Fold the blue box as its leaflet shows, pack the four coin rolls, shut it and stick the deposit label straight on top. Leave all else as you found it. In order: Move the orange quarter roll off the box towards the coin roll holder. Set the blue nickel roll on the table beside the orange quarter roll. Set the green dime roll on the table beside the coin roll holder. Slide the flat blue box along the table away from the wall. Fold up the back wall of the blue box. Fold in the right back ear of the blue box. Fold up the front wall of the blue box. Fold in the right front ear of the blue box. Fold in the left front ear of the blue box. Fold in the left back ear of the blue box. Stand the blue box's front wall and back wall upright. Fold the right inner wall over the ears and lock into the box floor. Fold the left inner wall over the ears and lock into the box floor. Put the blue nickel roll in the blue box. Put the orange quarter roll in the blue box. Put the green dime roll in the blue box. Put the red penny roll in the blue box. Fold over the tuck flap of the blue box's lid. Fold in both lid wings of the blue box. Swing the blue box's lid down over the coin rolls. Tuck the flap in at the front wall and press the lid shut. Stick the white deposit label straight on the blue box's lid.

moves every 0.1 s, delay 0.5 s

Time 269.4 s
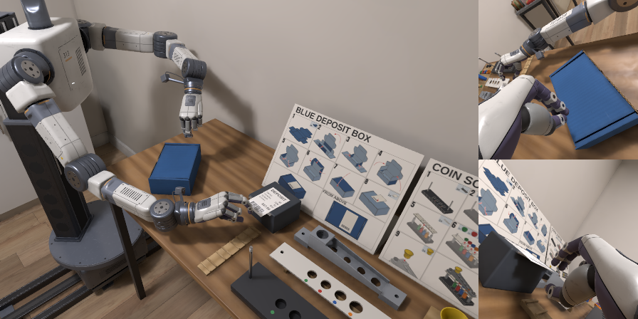C535 R505671428585553504553415502030t515524624i524569626m506569626r490540566l479539560e382662463 L457655513500600500507500600000t515458624i524449626m507448625r490459561l479460555e424607609

R520500515
R512500510
R504500504
hold
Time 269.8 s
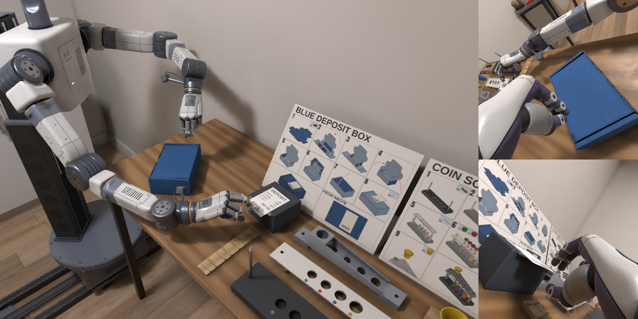C535 R508671431585553504553415502030t515524624i524569626m506569626r490540566l479539560e384660465 L456655512500600500507500600000t515458624i524449626m507448625r490459561l479460555e424607609

R500500499t500504500i500494500m500494500
hold
Rt500504500i500494499
Rt500504500i500493499m500494499
